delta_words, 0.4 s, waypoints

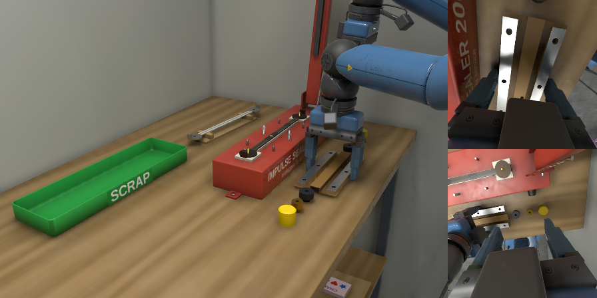R 280 255 990, -7 100 5, 53 0 85, 75. L 218 412 853, 0 100 0, 85 0 -53, 83. Camera 428, 0 40 92, 100 1 0

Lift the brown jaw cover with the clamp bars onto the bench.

R right 0 L down 4 open 11
